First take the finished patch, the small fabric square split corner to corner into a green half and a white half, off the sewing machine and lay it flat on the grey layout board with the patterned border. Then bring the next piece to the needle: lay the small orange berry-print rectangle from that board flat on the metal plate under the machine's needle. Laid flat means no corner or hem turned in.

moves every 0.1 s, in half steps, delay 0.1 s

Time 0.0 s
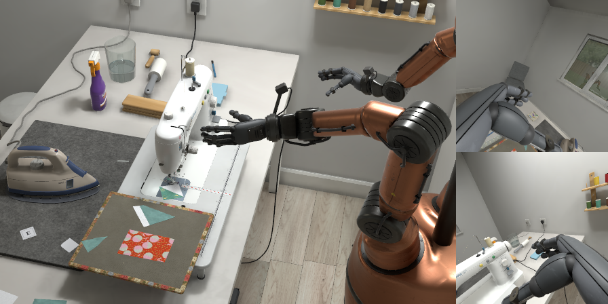C540 R585788673408537489487496599081t513490603i518589604m503590605r489590602e668715624 L507747567425523562564500577081t513510603i518411604m503411605r489410602e604704508

hold
Lt506497501i500497499m500499500
Lt531478501i501492497m500492499r500497499
Lt548452489i503479488m500481496r499489496
Lt542431472i504474481m500470487r497477488
Lt509426460i504478481m500472483r496475483
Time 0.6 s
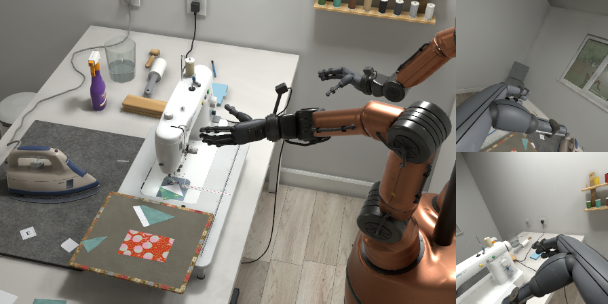C540 R585788673408537489487496599081t513490603i518589604m503590605r489590602e668715624 L507747567425523562564500577070t553480600i520397597m503396603r489402600e604704508

Lt488447469i502488488m500485489r497482486
Li501496496m500492493r499493493
Lt493491494i499500500m500497498
Lt496504504i494520515m500515510r500509508
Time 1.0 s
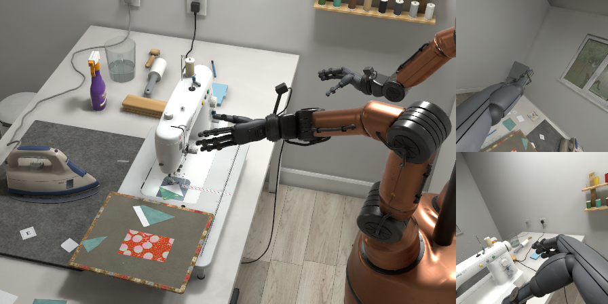C540 R585788673408537489487496599081t513490603i518589604m503590605r489590602e668715624 L507747567425523562564500577025t551416564i522383586m503373588r486381585e604704508

Lt493517510i492548522m500561515r502543517
Lt484529510i494566516m501584486r505576498
Lt475537501i498552505m502567462r506571465
Lt476531494i500529498m501530462r503540458
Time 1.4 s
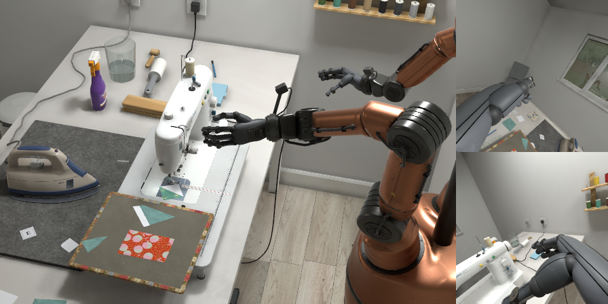C540 R585788673408537489487496599081t513490603i518589604m503590605r489590602e668715624 L507747567425523562564500577000t539436574i514438608m504449592r490444595e604704508

Lt484520494
Lt491510497i500504499m501501494
Lr500500495
L495516507496504501500t498502499i501504499
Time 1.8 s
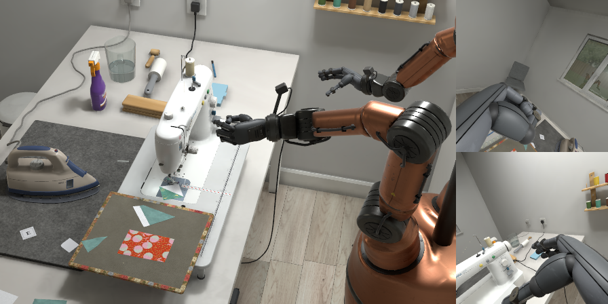C540 R585788673408537489487496599081t513490603i518589604m503590605r489590602e668715624 L507747567425523562564500577000t519461568i514456606m505464563r492467559e604704508

L490540519491508502500
L484564530486512502500
L479580537483516502500
L477586541481518503500
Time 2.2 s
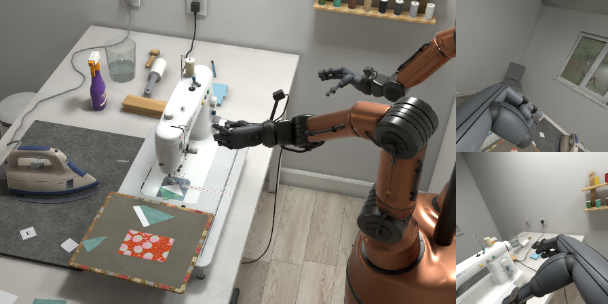C540 R585788673408537489487496599081t513490603i518589604m503590605r489590602e668715624 L504760573431529566571508570000t518463568i515459605m506464562r492466556e592704514

L477588541481518506500
L477586541481518506500
L477588541481518503500
L477588541481518503500
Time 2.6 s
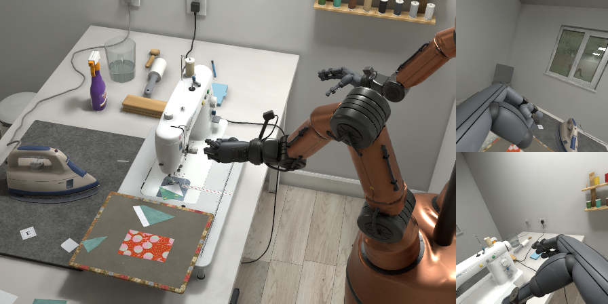C540 R585788673408537489487496599081t513490603i518589604m503590605r489590602e668715624 L500777581438536570578519560000t518463567i515459605m506464562r492466556e570709526

L478586542481518503500
L478586542480518504500
L477588541480518504500
L477586541481518503500
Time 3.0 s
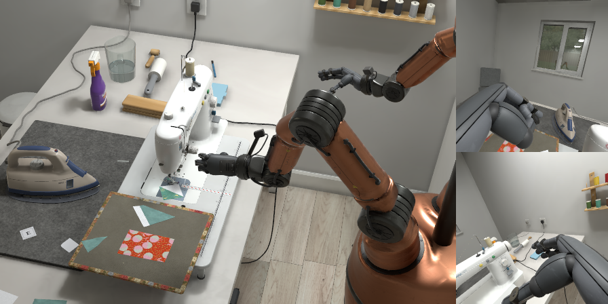C540 R585788673408537489487496599081t513490603i518589604m503590605r489590602e668715624 L495797590447545572585529545000t518463567i515459605m506464562r492466556e553721536

L477586541481518503500
L479586540480518504500
L478588542480518504500
L478586542481518503500
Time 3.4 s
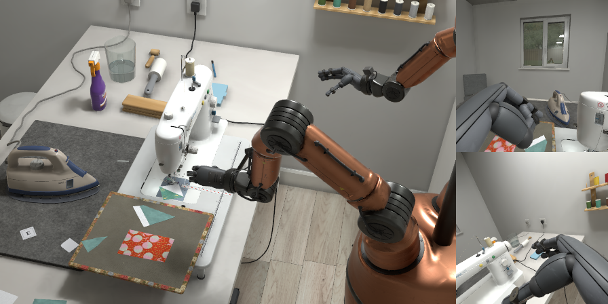C540 R585788673408537489487496599081t513490603i518589604m503590605r489590602e668715624 L491816599456554571589536528000t518463567i515460605m506464562r492466556e541735546

L478586542481516503500
L480580538481516503500
L482572534484516503500
L485558529487512503500
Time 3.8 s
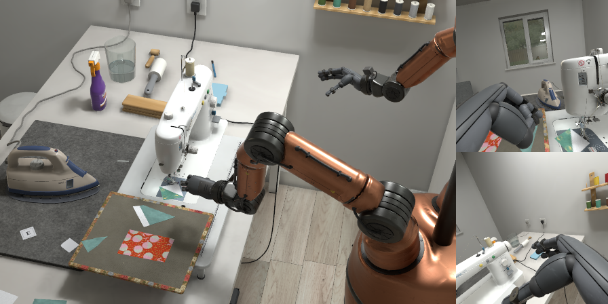C540 R585789673408537489487496599081t513490603i518589604m503590605r489590602e668715624 L486835608463563569591541511000t518463567i515460605m506464562r492466556e535749553

L490546522489508502500
L495528515493506501500
hold
R502498499
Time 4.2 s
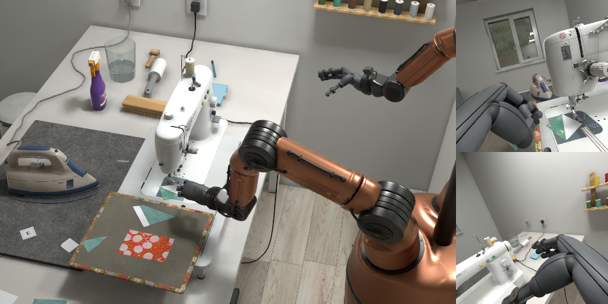C540 R585789673408537489487496599081t513490603i518589604m503590605r489590602e668715624 L484844612466567566590543502000t518463567i515460605m506464562r492466556e534755557

hold
hold
hold
L486514515498506501500
